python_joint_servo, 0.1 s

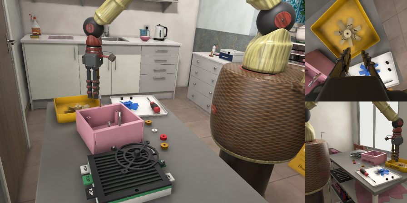R joints 6 41 33 61 1 44 0, 729 -74 90, 1 1 -100, -13 -99 -1, 37. Torso joints 368. Camera 510 848 434, -4 -93 -37, -100 2 7
arm.servo_j([0.111, 0.717, 0.579, 1.069, 0.013, 0.761, 0.008])
arm.gripper.move(0.037)
torso.move(0.368)

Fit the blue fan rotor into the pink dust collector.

arm.servo_j([0.139, 0.611, 0.644, 1.189, 0.005, 0.692, 0.011])
